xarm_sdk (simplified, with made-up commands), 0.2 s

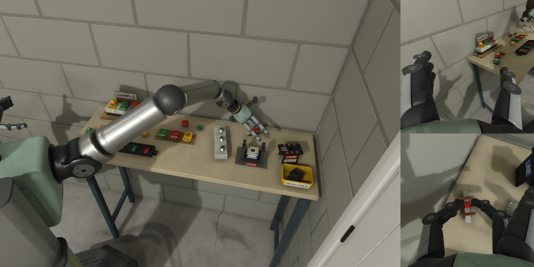R 219 -968 972, -7 -69 -72, -100 6 4, 16, tips 0 -18 144, 23 103 129, 0 15 145, -23 101 131. L 506 54 1072, 41 -91 -7, -88 -37 -31, 126, tips 0 76 145, 23 -74 147, 0 -74 147, -23 -74 147. Base. Camera -627 -415 1853, 68 -23 -70, -31 -95 0
right.set_servo_cartesian([219.2, -968.4, 972.2, 176.5, -43.9, -91.0])
right.set_gripper_position(105)
right.move_thumb(0.0, -18.4, 144.0)
right.move_index(23.0, 102.6, 129.2)
right.move_middle(0.0, 14.9, 145.4)
right.move_ring(-23.0, 100.8, 130.9)
left.set_servo_cartesian([506.0, 53.5, 1071.9, -103.2, -71.4, -143.5])
left.set_gripper_position(850)
left.move_thumb(0.0, 75.8, 144.9)
left.move_index(23.0, -74.1, 146.5)
left.move_middle(0.0, -74.1, 146.5)
left.move_ring(-23.0, -74.1, 146.5)
base.move(0.0, 0.0, 0.0)

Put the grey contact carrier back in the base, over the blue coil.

right.set_servo_cartesian([221.1, -968.8, 967.8, 177.0, -43.7, -90.6])
right.set_gripper_position(136)
right.move_thumb(0.0, -20.1, 144.6)
right.move_index(23.0, 102.1, 129.3)
right.move_middle(0.0, 17.9, 146.3)
right.move_ring(-23.0, 102.7, 128.8)
left.set_servo_cartesian([505.9, 53.9, 1072.0, -102.9, -71.4, -143.8])
